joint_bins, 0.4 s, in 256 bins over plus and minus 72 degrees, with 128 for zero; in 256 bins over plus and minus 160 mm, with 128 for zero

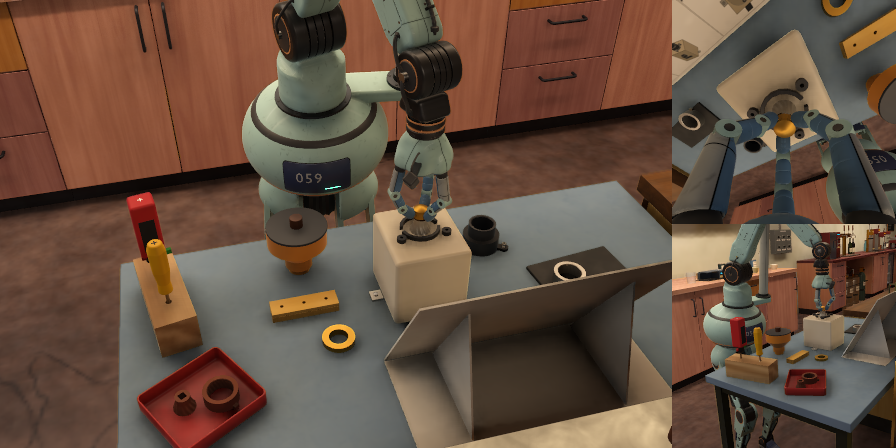R joints -24 17 114 -5 41 169, 383 174 184, 0 0 -100, -78 -63 0, 19, tips 0 -16 147, 15 9 147, -16 8 146. Torso joints 261. Base. Camera 1325 11 886, -79 2 -61, 4 100 -3

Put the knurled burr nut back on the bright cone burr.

128 128 128 128 128 91 53 128 115 131 140 136 132 116 135 132 128 128 128 128
